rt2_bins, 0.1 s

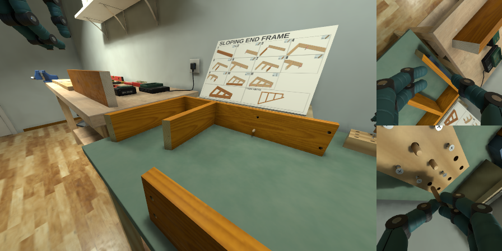R 549 -591 83, 54 41 -73, -7 89 45, 0, tips 0 -8 145, 12 9 147, -12 6 146. L 516 274 295, 52 1 -85, 85 10 52, 35, tips 0 27 145, 12 -26 146, -12 -26 147. Base. Head 0 25. Camera 199 0 234, 91 0 -42, 0 -100 0

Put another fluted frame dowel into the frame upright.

0 128 128 130 128 128 128 255 128 128 128 128 128 128 128 128 128 128 128 128 128 128 128 183 128 128 128 128 128 128 128 128 128 128 128 128 128 128
